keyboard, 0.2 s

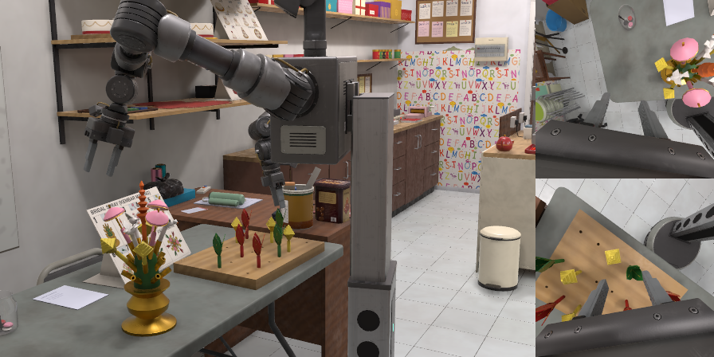R 34 537 2283, 20 98 -4, 28 -10 -96, 60. L -429 271 1568, -32 94 -8, 76 31 57, 51. Base. Camera 769, 0 19 98, 100 2 0

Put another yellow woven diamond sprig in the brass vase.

R> d22 f14 w18 i3 e2
